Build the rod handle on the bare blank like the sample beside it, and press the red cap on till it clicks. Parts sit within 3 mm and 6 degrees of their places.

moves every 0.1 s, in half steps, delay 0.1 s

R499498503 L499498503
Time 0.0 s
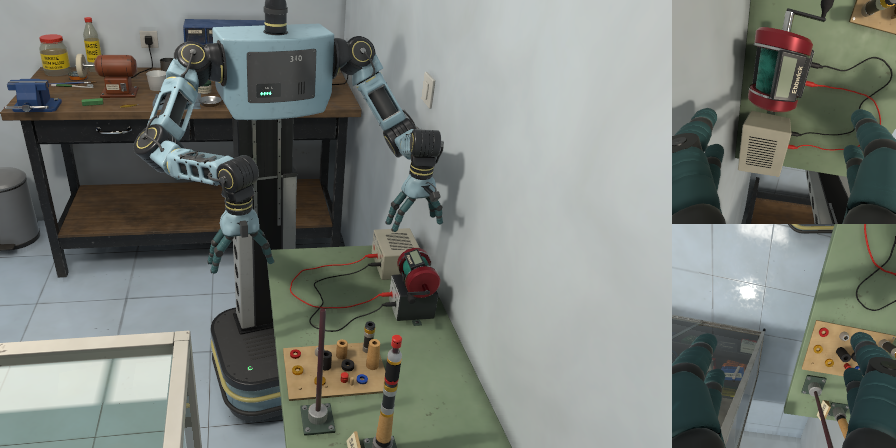C531 R450695536500600500594500535112t519434631i519566631m481566631r481434631e394651588 L558695589500600500406500465112t519566631i519434631m481434631r481566631e553667661

R500500504500502500500
R503502507500510496500
R510506513501522488500
R516508519501540479500e492530521
R518508525503560472500e487544533
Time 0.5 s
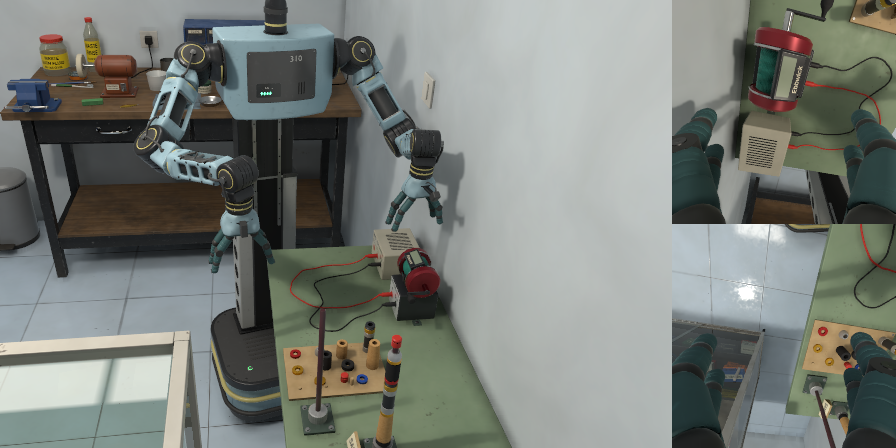C531 R451696536502600500595498531112t519434631i519566631m481566631r481434631e394652588 L558695589500600500406500465112t519566631i519434631m481434631r481566631e553667661

R514508529506582466500e482556546
R506504528512602459500e474560558
R492500526518620454500e467564571
R472494520523634450500e459564583
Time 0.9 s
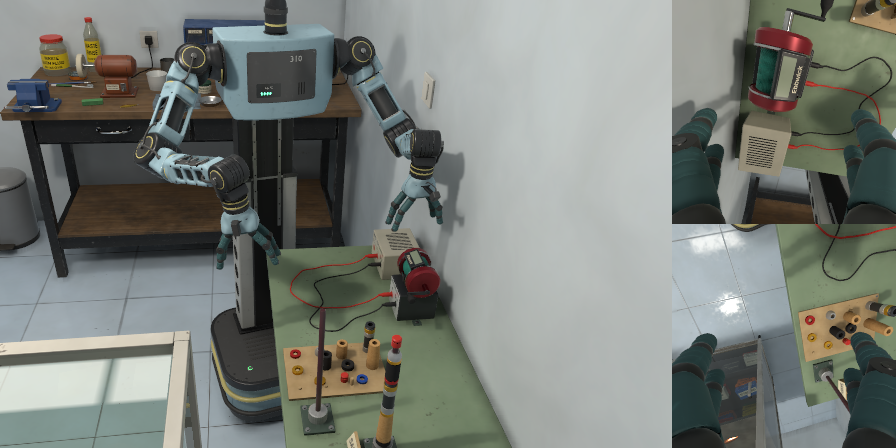C531 R454697540520598498597480489112t519434631i519566631m481566631r481434631e391660595 L558695589500600500406500465112t519566631i519434631m481434631r481566631e553667661

R444490513527646450500e454562595
R417484508531654448500e450554605
R392478504534656449500e448544610
R370472505534656449500e445532614
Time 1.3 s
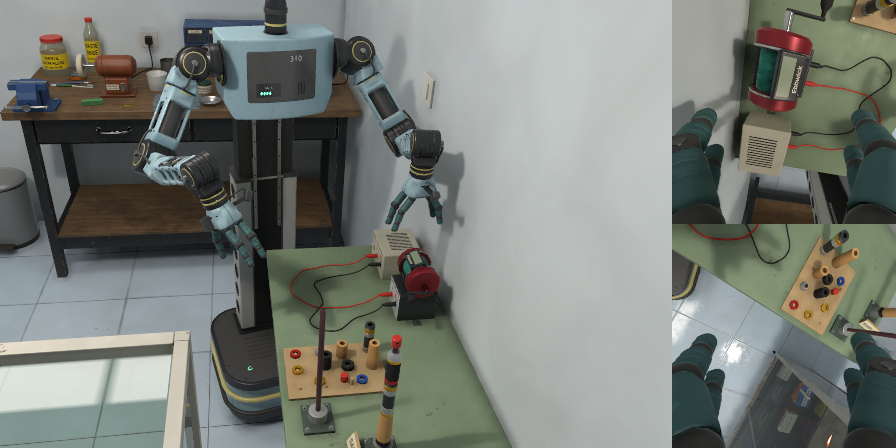C531 R448695542542590486550464421112t519434631i519566631m481566631r481434631e383670610 L558695589500600500406500465112t519566631i519434631m481434631r481566631e553667661

R356468508530650451500e445520614
R349462513525640453500e445508609
R354458518518626458500e451498602
R367456522514610463500e456490589
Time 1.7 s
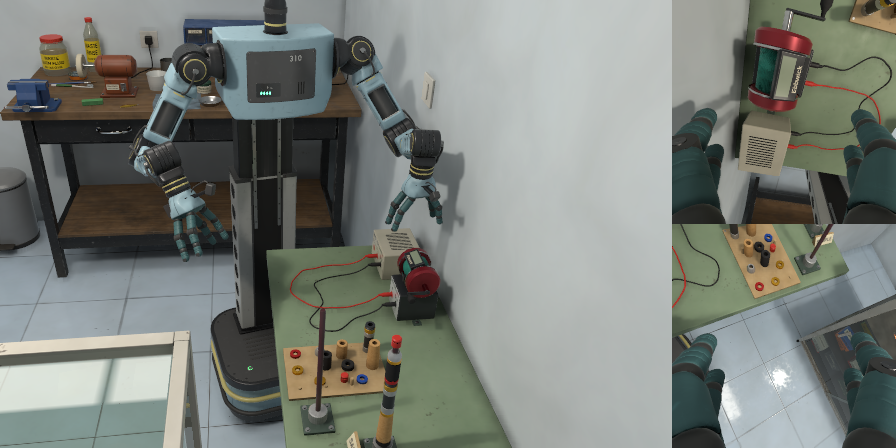C531 R425690543544581462462478410112t519434631i519566631m481566631r481434631e374675630 L558695589500600500406500465112t519566631i519434631m481434631r481566631e553667661

R387458522507592468500e462486575
R411462522503574474500e469486561
R435468517500554482500e478486543
R461478511499532489500e487490524
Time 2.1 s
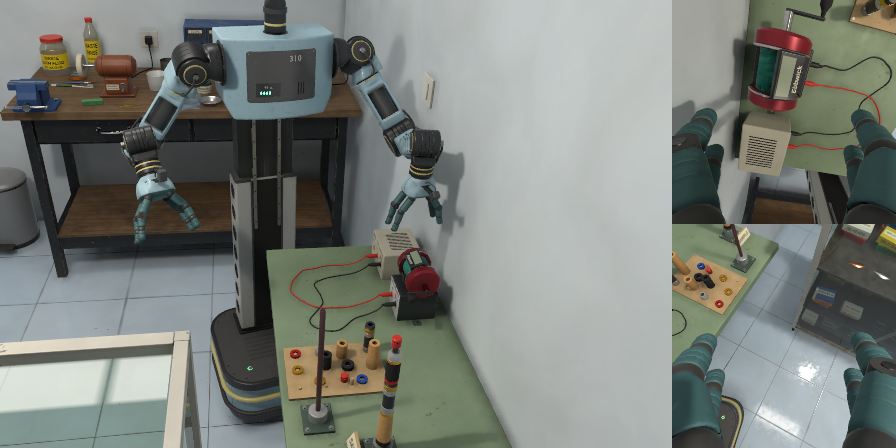C531 R405683546533576443416496446112t519434631i519566631m481566631r481434631e367673644 L558695589500600500406500465112t519566631i519434631m481434631r481566631e553667661

R481490507500516496500
hold
hold
hold
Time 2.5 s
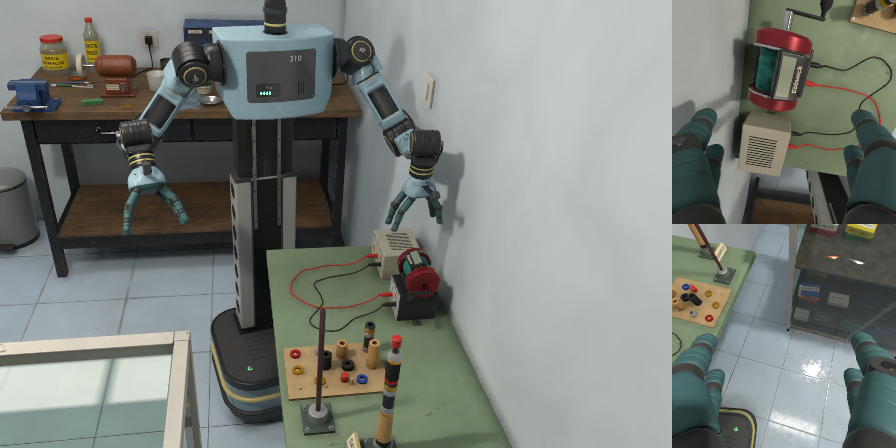C531 R399681547528574439409500459112t519434631i519566631m481566631r481434631e366672648 L558695589500600500406500465112t519566631i519434631m481434631r481566631e553667661

hold
hold
R500498504
hold
R500496504
R502498504
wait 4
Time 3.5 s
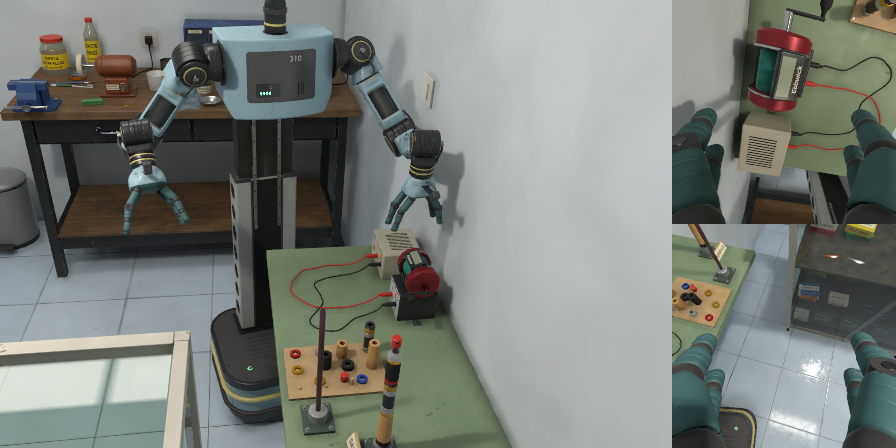C531 R400680547528574439409500458112t519434631i519566631m481566631r481434631e366672648 L558695589500600500406500465112t519566631i519434631m481434631r481566631e553667661

R499498503 B500497505
B499493512
B499488522
B498483530
B498478538
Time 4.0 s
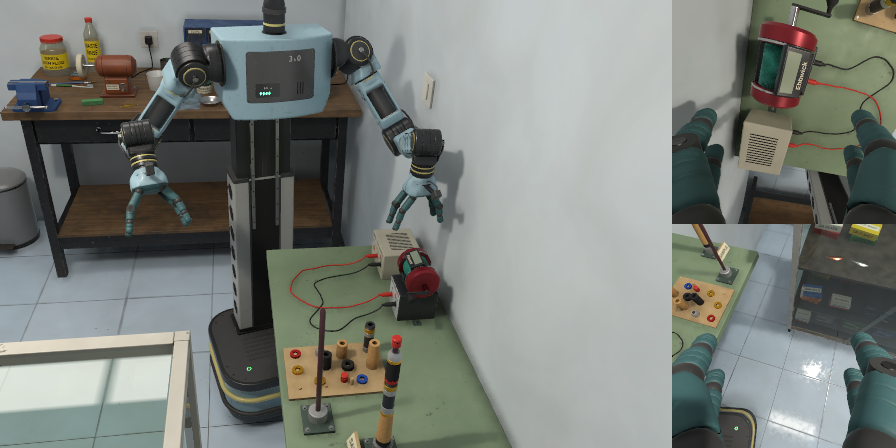C531 R402680545529574440410500456112t519434631i519566631m481566631r481434631e365672645 L559695592500600500408500462112t519566631i519434631m481434631r481566631e552667663

B498474546
B498471554
B498467560
B498463566
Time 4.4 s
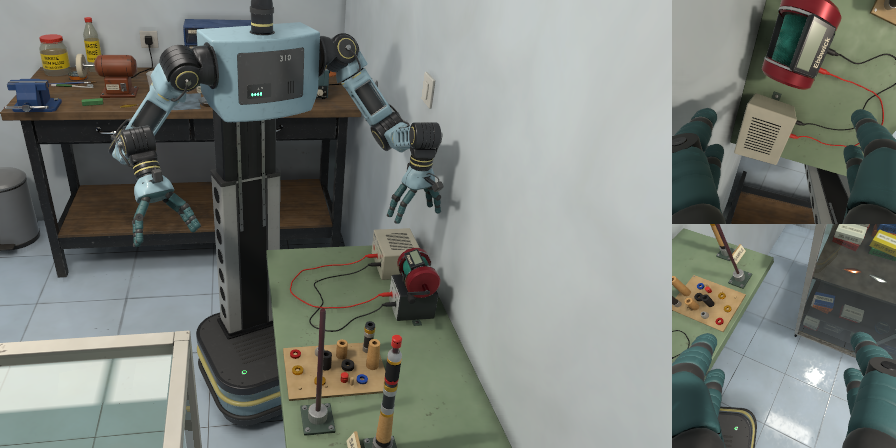C531 R410680537537574444417500445112t519434631i519566631m481566631r481434631e360672630 L559695603500600500413500450112t519566631i519434631m481434631r481566631e544667673

B498459572
B498457577
B497455580
B498454583
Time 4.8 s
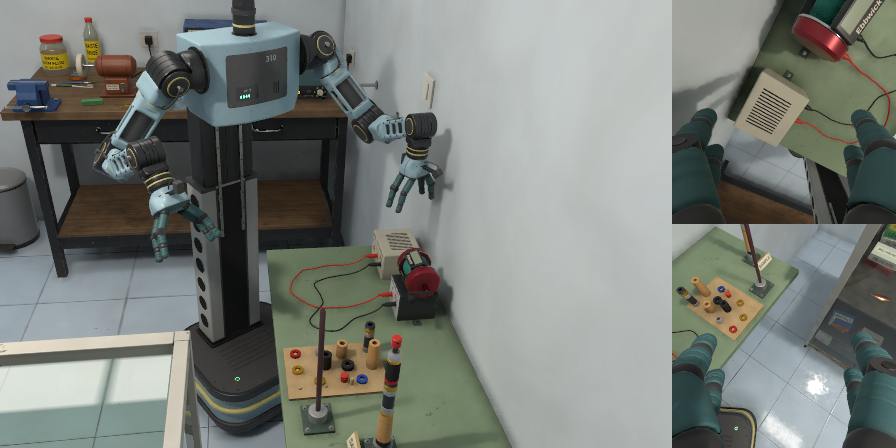C531 R425680525547574453430500429112t519434631i519566631m481566631r481434631e358672607 L558695620500600500425500434112t519566631i519434631m481434631r481566631e529667685

B498452586
B498451588
B498451588
B498451587
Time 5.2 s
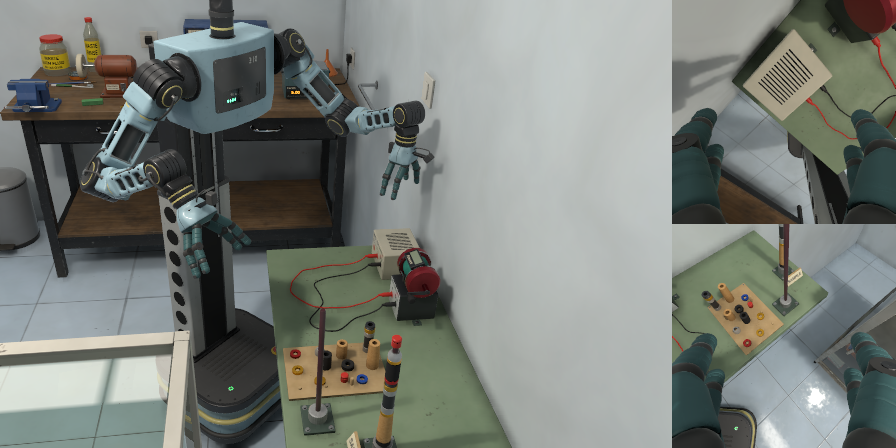C531 R448680515558574468452500412112t519434631i519566631m481566631r481434631e363672572 L551695642500600500446500416112t519566631i519434631m481434631r481566631e502667698

B498452586
B498453584
B498455580
B498457576
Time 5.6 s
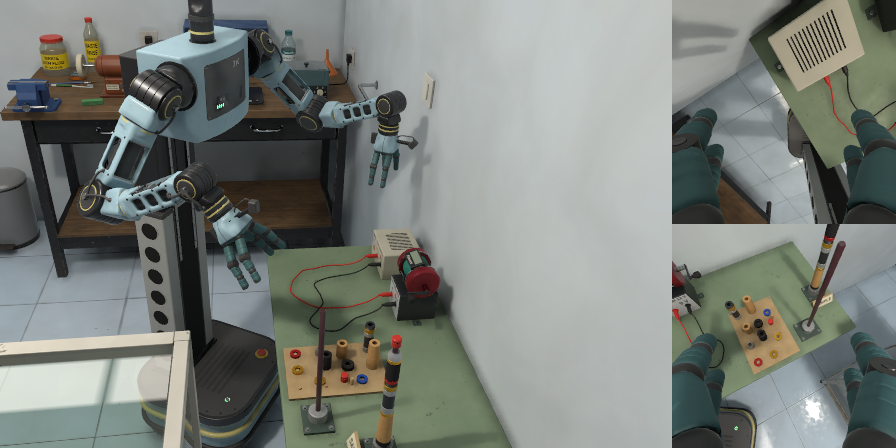C531 R468680511564574481472500404112t519434631i519566631m481566631r481434631e371672552 L541695658500600500465500406112t519566631i519434631m481434631r481566631e484667702

B498460572
B498463567
L499500503 B497466561
B498470554
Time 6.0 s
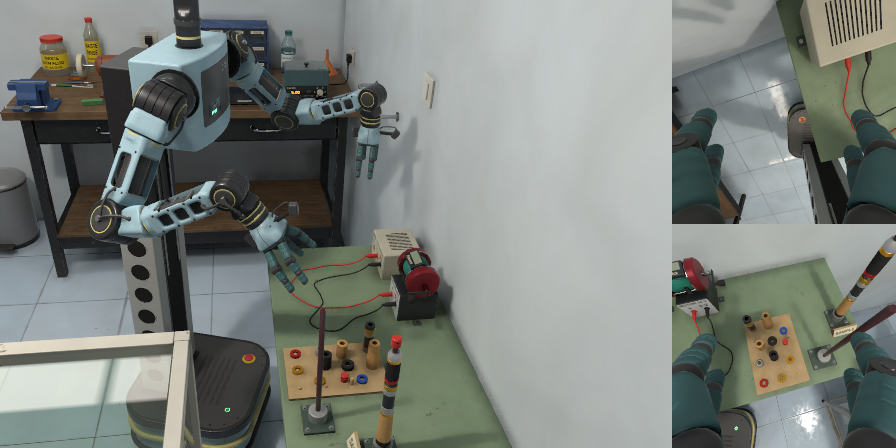C531 R490681512567574496494500400112t519434631i519566631m481566631r481434631e387672528 L527695672500600500488500401112t519566631i519434631m481434631r481566631e459667701

B498474546
B498479538
B498483530
B499488522
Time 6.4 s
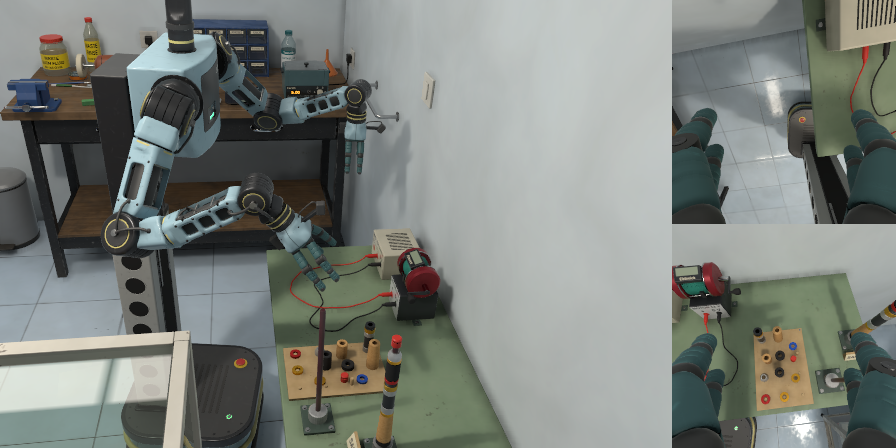C531 R501681515567574505507500400112t519434631i519566631m481566631r481434631e396672518 L518695678500600500500500400112t519566631i519434631m481434631r481566631e448667699

B499493513
hold
hold
hold
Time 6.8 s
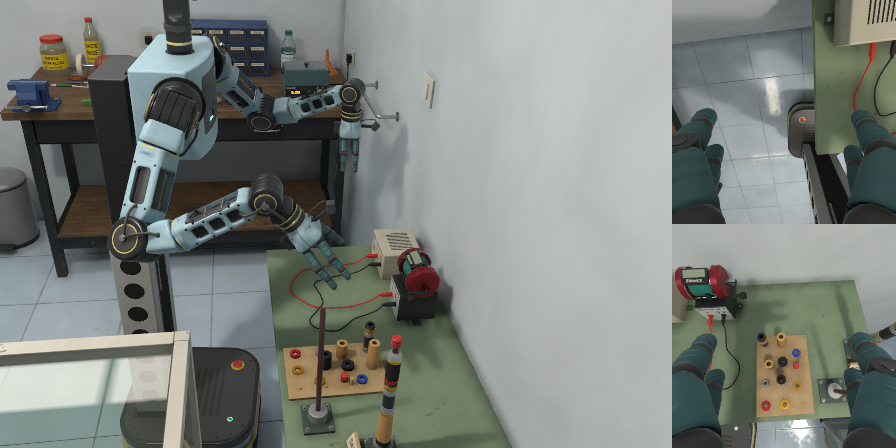C531 R504681516566574507510500401112t519434631i519566631m481566631r481434631e398672517 L515695679500600500504500400112t519566631i519434631m481434631r481566631e446667698

hold
hold
hold
R498504501 L498504501
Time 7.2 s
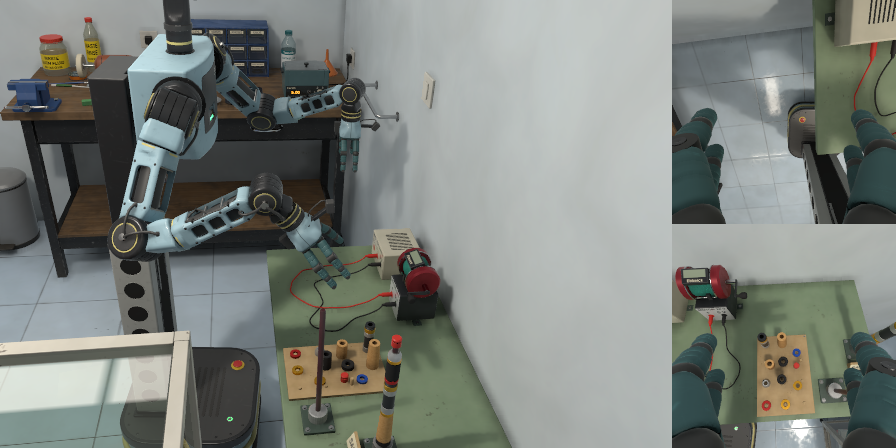C531 R504680517566574507510500401112t519434631i519566631m481566631r481434631e398672517 L515695680500600500504500400112t519566631i519434631m481434631r481566631e446667698

R498518501e502518499 L498518501e500518500
R496536502e500536500 L496538502e500536500
R498554501e499552503 L496556502e500552500
R498560501e499556503 L498560501e499556498
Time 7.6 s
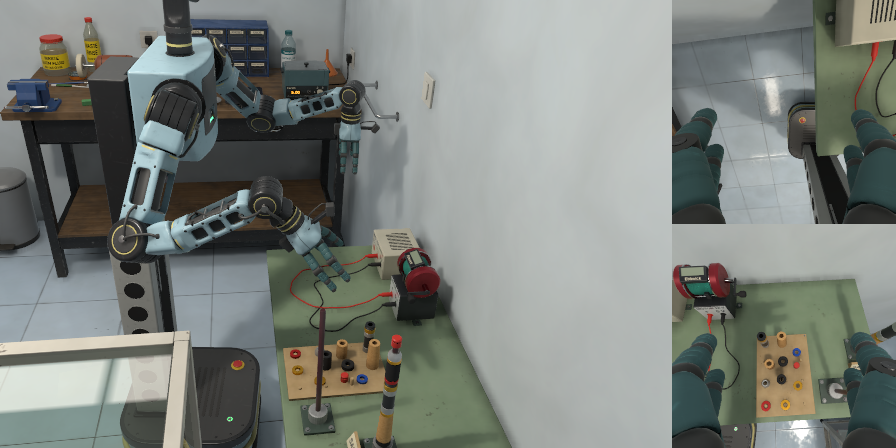C531 R504683517566574507510500401112t519434631i519566631m481566631r481434631e398674517 L515698680500600500504500400112t519566631i519434631m481434631r481566631e446669698

R498560501e499556503 L498560501e499556498
R498556501e500554500 L498554501e502554499
R497552499e502554499 L498552501e502554499
R498550501e504554498 L498550501e502552499
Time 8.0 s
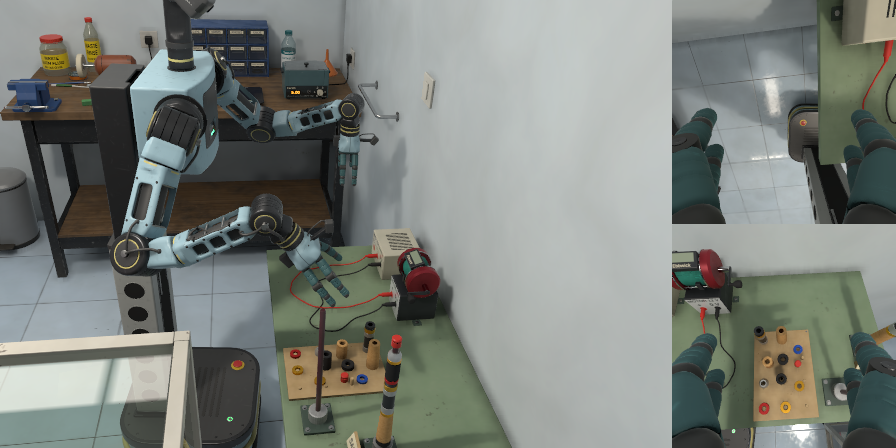C531 R504693517566574507510500401112t519434631i519566631m481566631r481434631e398684517 L515708680500600500504500400112t519566631i519434631m481434631r481566631e446679698

R498542501e505552496 L498544501e504550500
R498528501e506540495 L498528501e504538500
hold
hold
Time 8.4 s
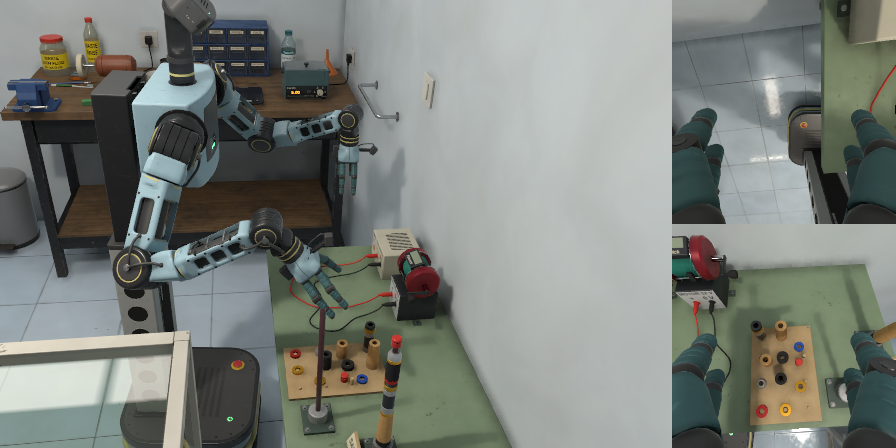C531 R504701517566574507510500401112t519434631i519566631m481566631r481434631e398693517 L516716680500600500504500400112t519566631i519434631m481434631r481566631e446688698

hold
R497516504500494500500t500502500i500498500m500498500r500502500
R498536505500488500500t500512500i500488500m500488500r500512500
R499558507501480502500
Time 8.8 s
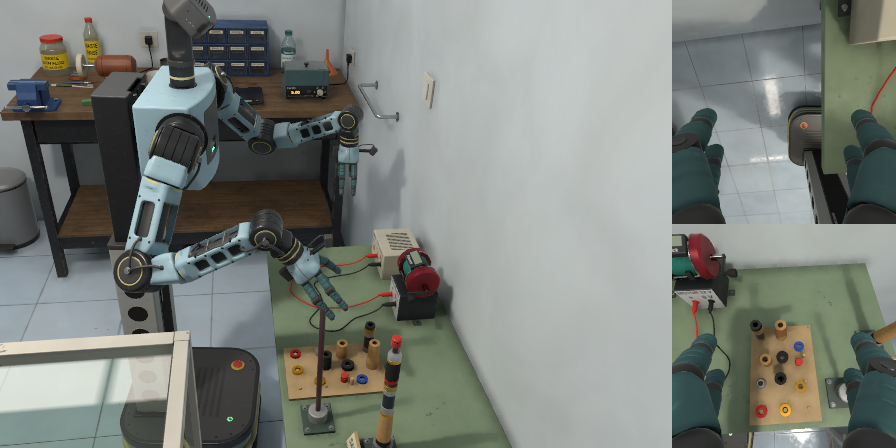C531 R504702517566574507511500401112t519434631i519566631m481566631r481435631e398693517 L515716680500600500504500400112t519566631i519434631m481434631r481566631e446688698

R501570506501474502500t500511500i500489500m500489500r500511500
R498578505499470503500t500511499i500490499m500490499r500510499 L497500499
R498580505499468503500t500511500i500489500m500489500r500511500
R499580507498468501500t500511500i500489500m500489500r500511500
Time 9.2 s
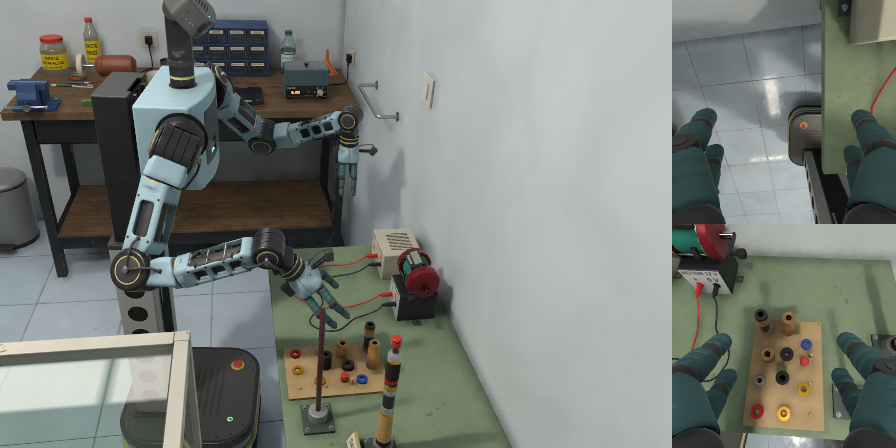C531 R505712518564575516524500403088t519449631i519552631m481552631r481448631e396693517 L516716680500600500504500400112t519566631i519434631m481434631r481566631e446688698

R499578507498468501500t500512500i500488500m500488500r500512500 L498500501
R499574507498470501500t500512500i500489500m500489500r500511500
R498568505499472503500t500512500i500489500m500489500r500511500
R499560503499476503500t500507500i500488500m500488500r500512500
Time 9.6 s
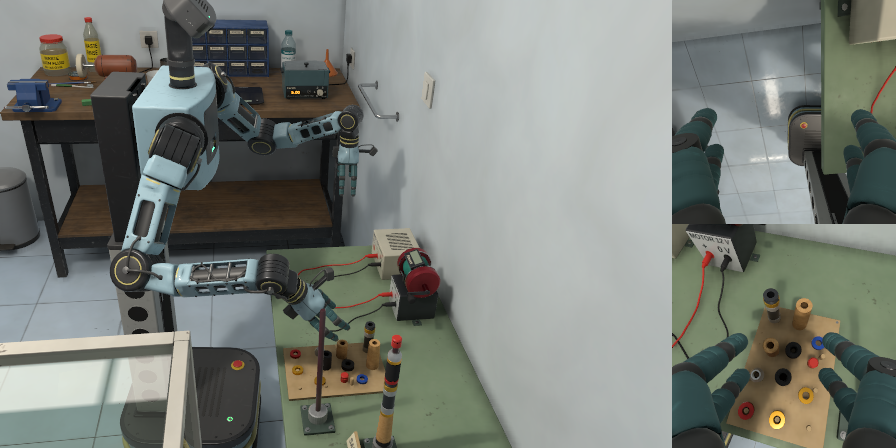C531 R505727519559576528543500410057t519465631i519538631m481538631r481462631e397692516 L515716680500600500504500400112t519566631i519434631m481434631r481566631e446688698

R497554504501480502500t500505500i500495500m500495500r500505500
R497546504500484500500t500504500i500495500m500495500r500505500
R497536504500488500500t500504499i500495499m500495499r500505499
R498522501t500511497i500483496m500483496r500517496
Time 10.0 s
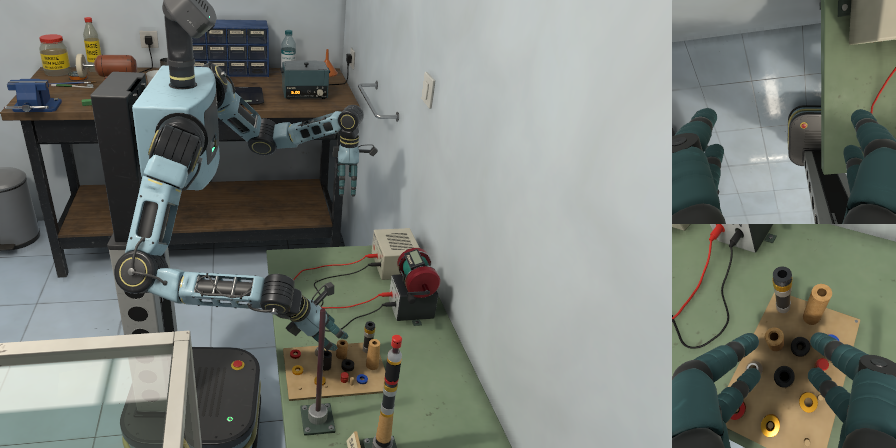C531 R504736520555576534553501415043t519471631i519531631m481531631r481469631e399692515 L516716680500600500504500400112t519566631i519434631m481434631r481566631e446688698

Rt500504499i500494499m500494499r500506499
Rt500498501i500501501m500501501r500499501
hold
Ri500505501m500505501r500495501
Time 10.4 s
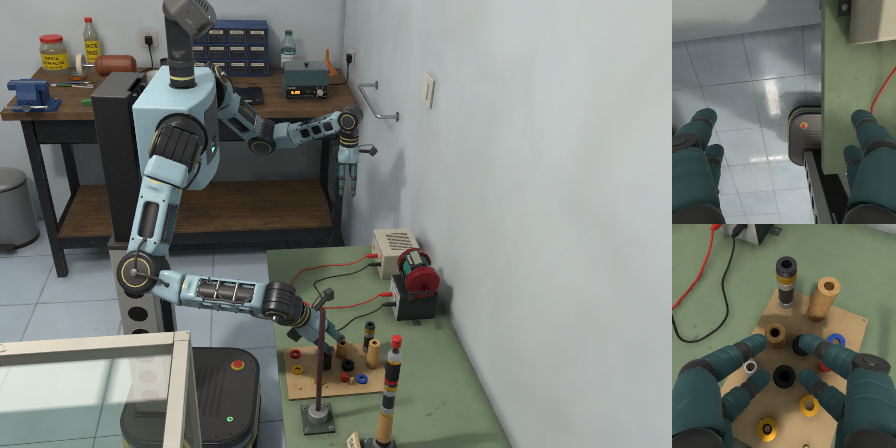C531 R504739520554576536555500417029t519477630i519522630m481522630r481478630e400692515 L515716680500600500504500400112t519566631i519434631m481434631r481566631e446688698

hold
R499508503
R499522503
R499536503
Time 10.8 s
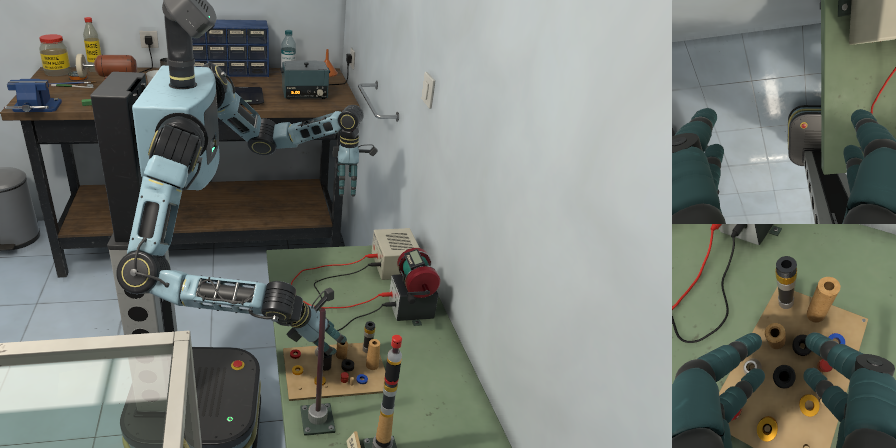C531 R504739520554576536555500417037t519473631i519527631m481527631r481473631e400692515 L515716680500600500504500400112t519566631i519434631m481434631r481566631e446688698

R498544501
R498544501
R496538502
R498526501
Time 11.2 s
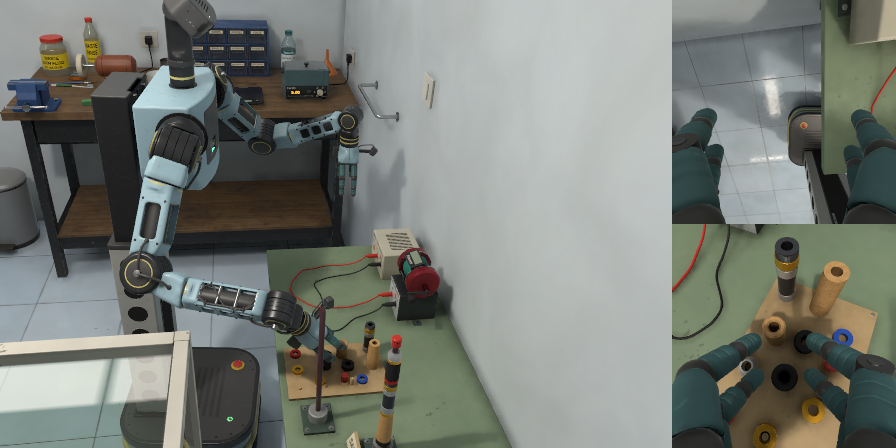C531 R505746520553576536555501417037t519473631i519527631m481527631r481473631e401694517 L515716680500600500504500400112t519566631i519434631m481434631r481566631e446688698

R498514501
hold
hold
hold
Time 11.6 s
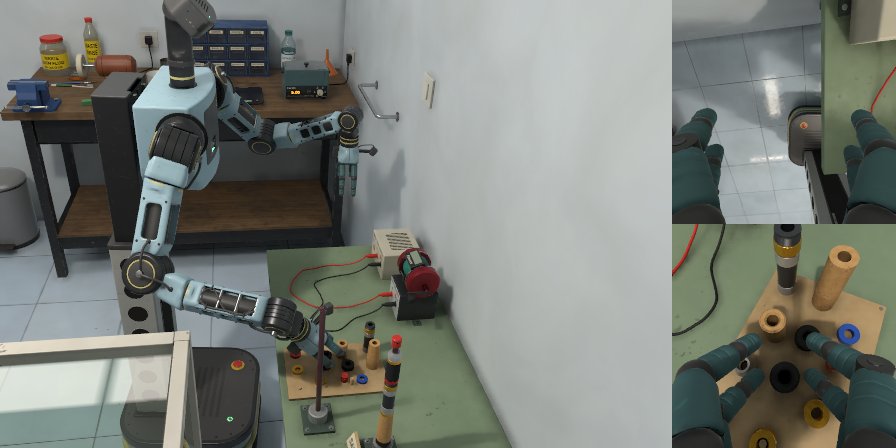C531 R505749520553576536555500417037t519473631i519527631m481527631r481473631e401694518 L515716680500600500504500400112t519566631i519434631m481434631r481566631e446688698

Rt500505500i500495500m500495500r500505500
hold
R498498501500502500500t500505500i500495500m500495500r500505500
Rt500505500i500495500m500495500r500505500
Rt500503499i500496499m500496499r500504499
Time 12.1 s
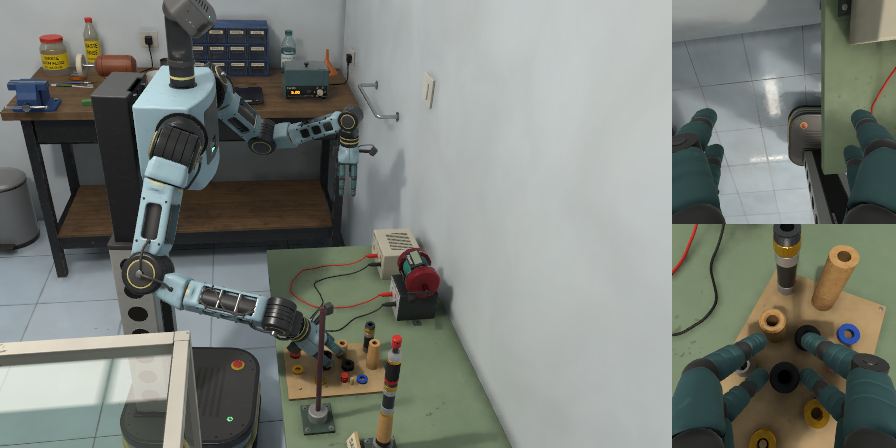C531 R505749520554576536555500416028t519478631i519522631m481522631r481478631e401694518 L515716680500600500504500400112t519566631i519434631m481434631r481566631e446688698

R498498501500502500500t500507498i500490497m500490497r500510497
Rt500510496i500484494m500484494r500516494
R498496501t500511496i500483494m500481493r500519493
R498490501i500488495
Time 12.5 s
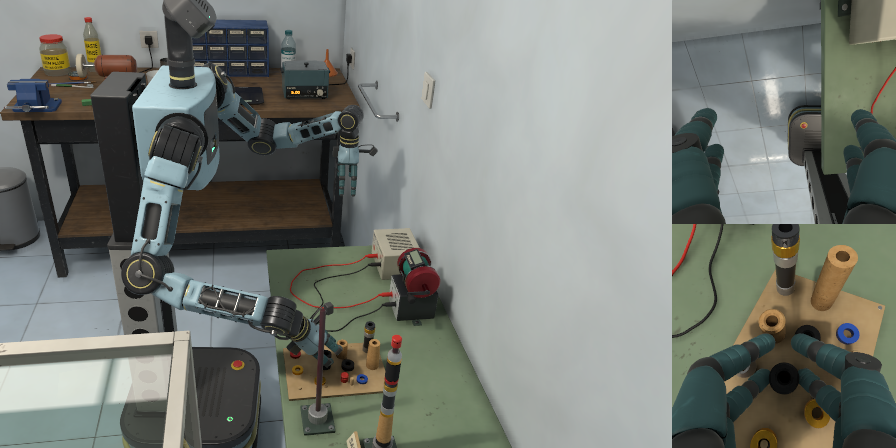C531 R505749520554577535554501416008t519487629i519511628m481519630r481481630e401695518 L515716680500600500504500400112t519566631i519434631m481434631r481566631e446688698

R498484501t500493503i500510504m500500501r500501501
R497476499
R494470501i500513505m500500501
R478472506
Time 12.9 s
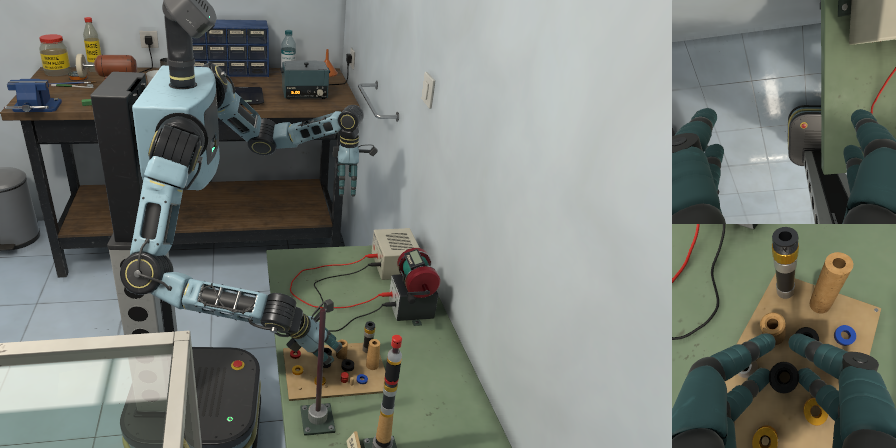C531 R505747520554577535554501416014t519484630i519514630m481520631r481480632e401694518 L515716680500600500504500400112t519566631i519434631m481434631r481566631e446688698

R460480514500498500500m500498500
R451498518500496500500m500497500r500503500
R453512518r500503499
R468522511r500504499
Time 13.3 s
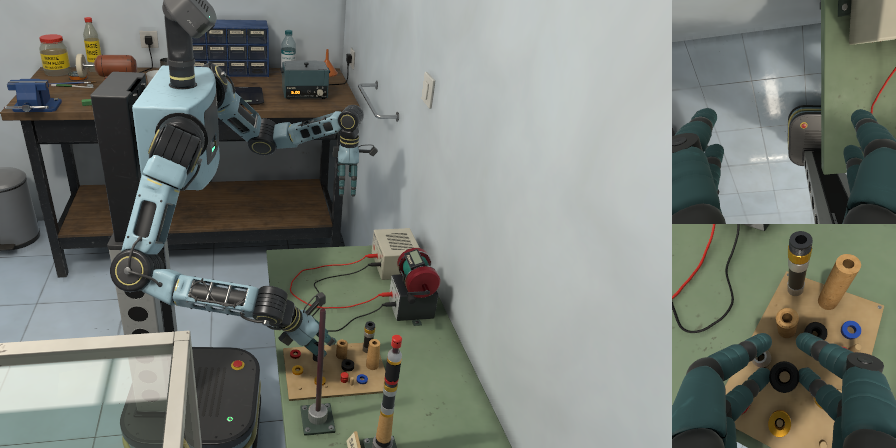C531 R499744522554577535555500416020t519482631i519518631m481520632r481480632e396693518 L515716680500600500504500400112t519566631i519434631m481434631r481566631e446688698

R483526506m500496499
R493522503
R498516501r500504498
R498508501
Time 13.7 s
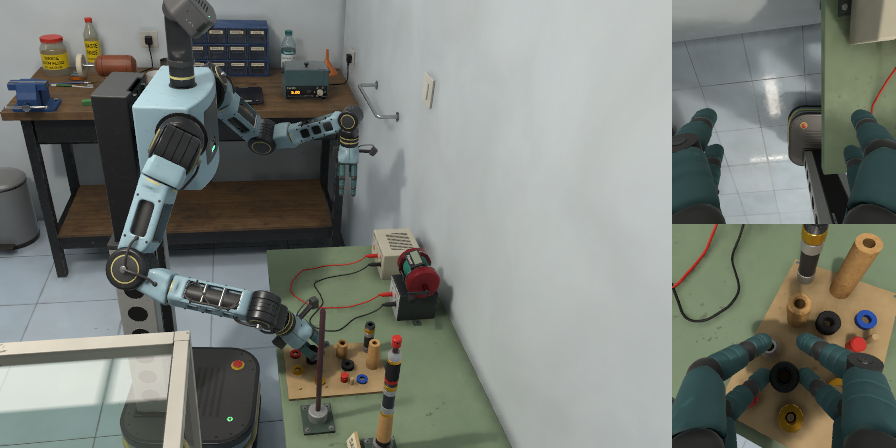C531 R496748523553577536555501417020t519482631i519518631m481520632r481480632e393693519 L516716680500600500504500400112t519566631i519434631m481434631r481566631e446688698

Rm500495498
hold
Rr500505499
Rm500495498
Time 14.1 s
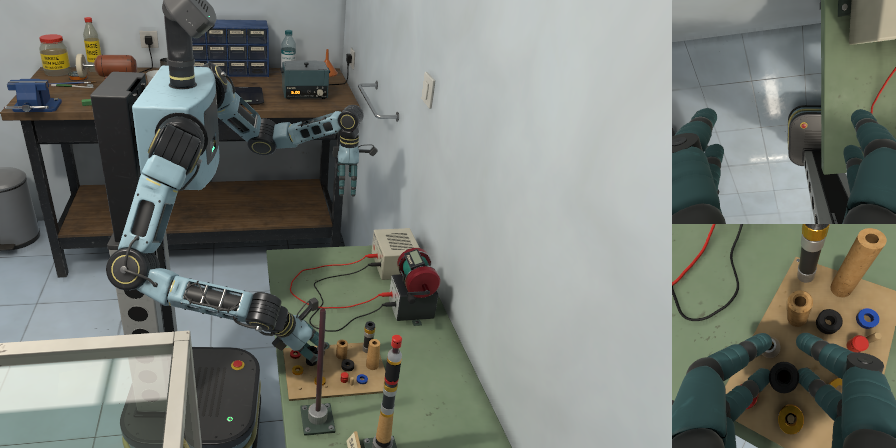C531 R496749523553577536555501417020t519482631i519518631m481519631r481480631e393693520 L515716680500600500504500400112t519566631i519434631m481434631r481566631e446688698

hold
Re499490483
Rr500506498e499474461
Re500460443
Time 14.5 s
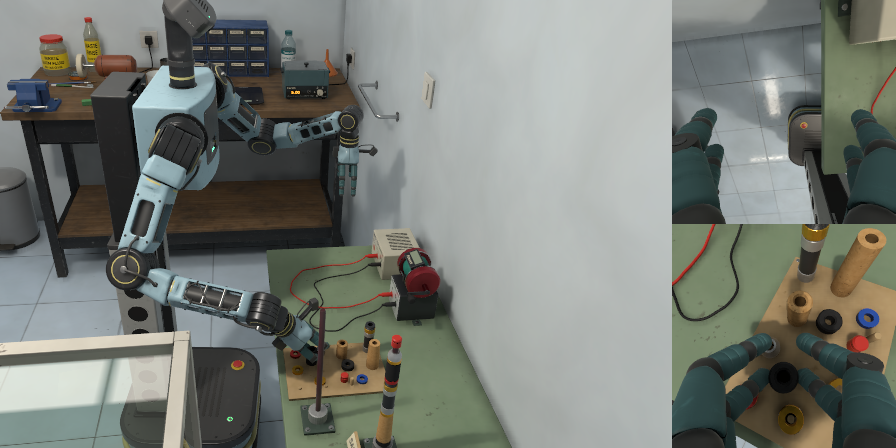C531 R496749523553577536555501417020t519482631i519518631m481519631r481480631e393693519 L515716680500600500504500400112t519566631i519434631m481434631r481566631e446688698

Rr500507498e504450434
Rt500491500i500509500m500504499r500497499e505456445
Rm500506499r500496499
Rm500507499r500494499
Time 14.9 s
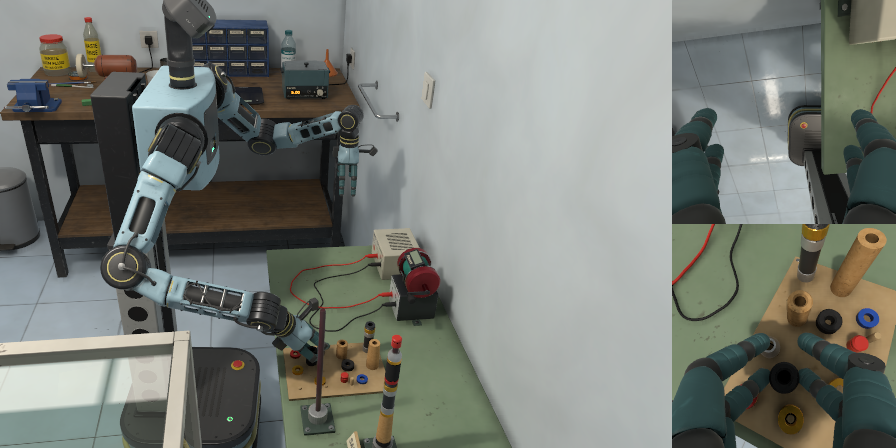C531 R496749523553577536555500417027t519478631i519522631m481521631r481479631e393686510 L515716680500600500504500400112t519566631i519434631m481434631r481566631e446688698

R498498501499502498500m500505500r500495500
Rm500503501r500496501
hold
R492494497500508500500
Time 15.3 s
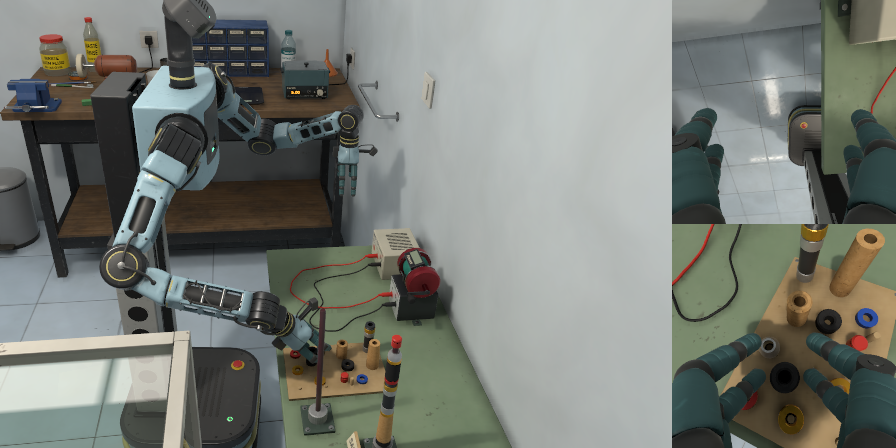C531 R496749523554576535555500416038t519473631i519527631m481527631r481474631e393685508 L515716680500600500504500400112t519566631i519434631m481434631r481566631e446688698

R481488493502516499500
R471478494502528499500
R464468499501536497500
R466464512500542496500
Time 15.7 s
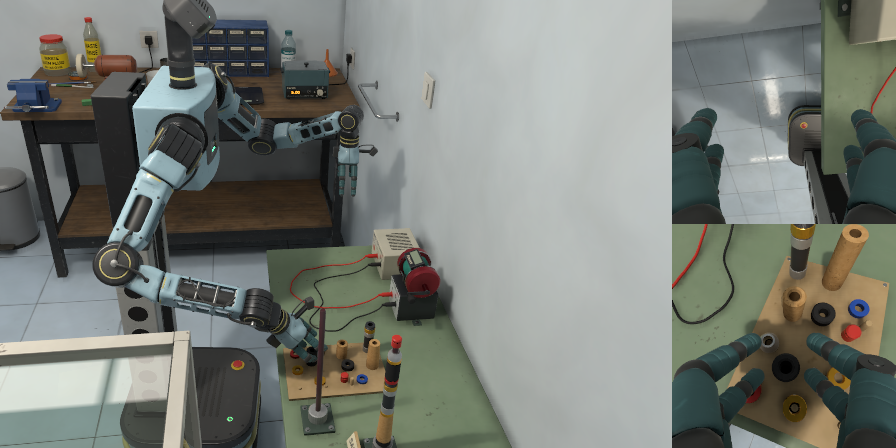C531 R493747522557576530546501411038t519473631i519527631m481527631r481473631e389684509 L516716680500600500504500400112t519566631i519434631m481434631r481566631e446688698

R476462524500546496500
R492466530502548495500
R509470533502548495500
R524478528500548496500
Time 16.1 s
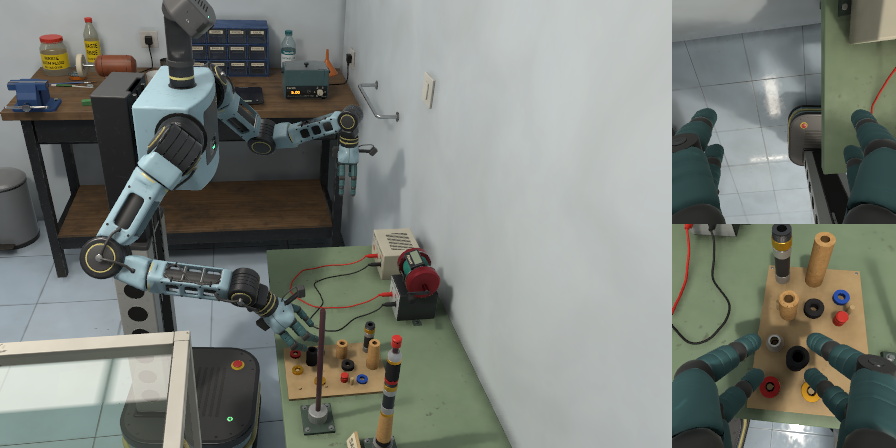C531 R490741525565575514521500402038t519473631i519527631m481527631r481473631e379687520 L515716680500600500504500400112t519566631i519434631m481434631r481566631e446688698

R535484523500548496500
R540488514499548494500
R544492508499546494500
R543496502497546495500
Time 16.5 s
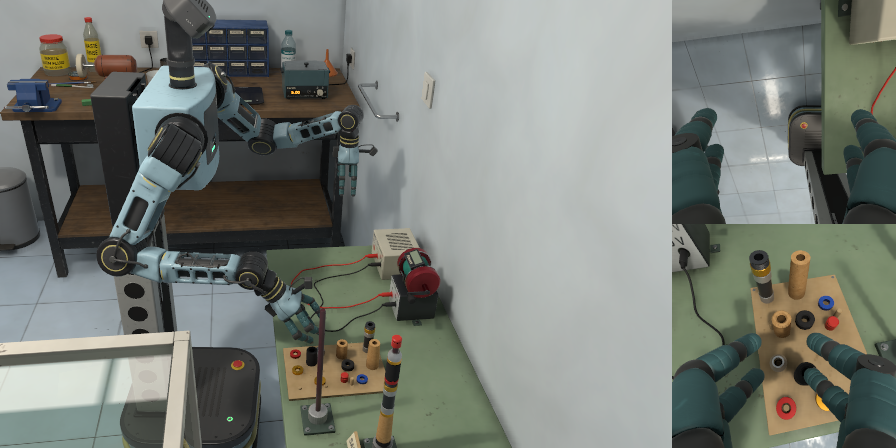C531 R496738528569573496494500400038t519473631i519527631m481527631r481473631e381696538 L516716680500600500504500400112t519566631i519434631m481434631r481566631e446688698

R543500498498546496500e559532587
R542504491498548496500e561526578
R543506489498548496500e565520573
R543508484497548495500e570516569
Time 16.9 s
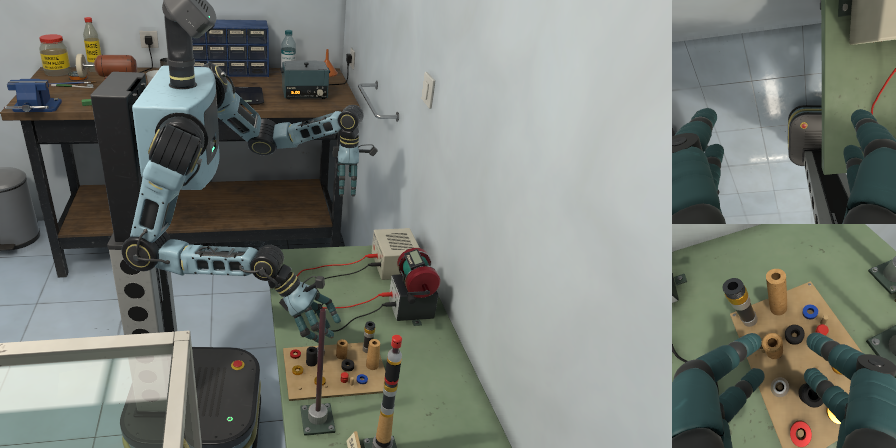C531 R503739527567571477468500405038t519473631i519527631m481527631r481473631e390702553 L515716680500600500504500400112t519566631i519434631m481434631r481566631e446688698

R543510482498546496500e569512554
R541514479496546497500e569510534
R539516475496546497500e570508518
R536518474496544495500e569504514
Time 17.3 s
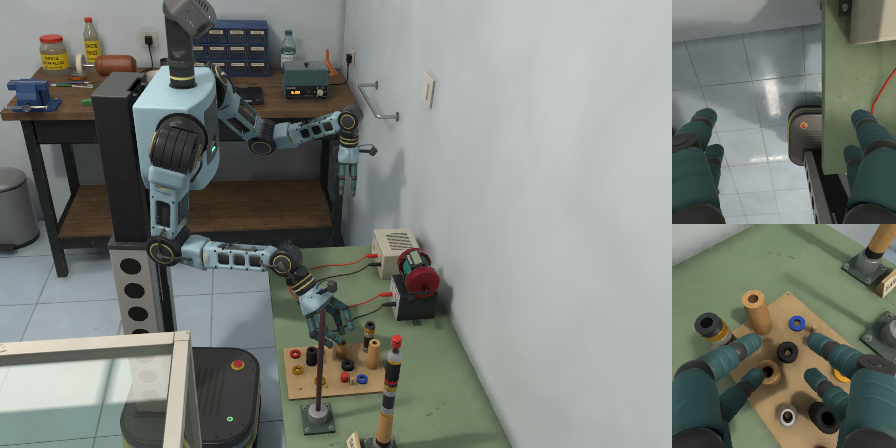C531 R510741524559570460444500417038t519473631i519527631m481527631r481473631e401704562 L515716680500600500504500400112t519566631i519434631m481434631r481566631e446688698

R534518473496540495500e565502507
R528518476496534497500e557502500
R520516477497528499500e549502491
R514512482499520498500e534502488
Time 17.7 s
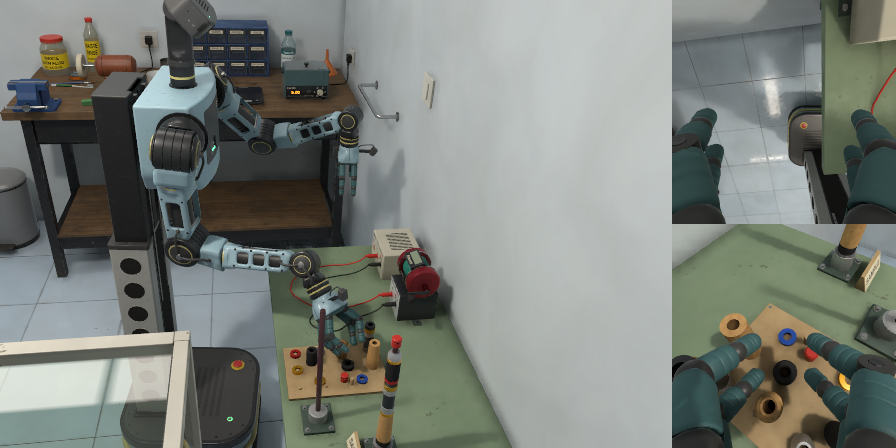C531 R516744519550567446426500432038t519473631i519527631m481527631r481473631e412705564 L516716680500600500504500400112t519566631i519434631m481434631r481566631e446688698

hold
hold
hold
hold
hold
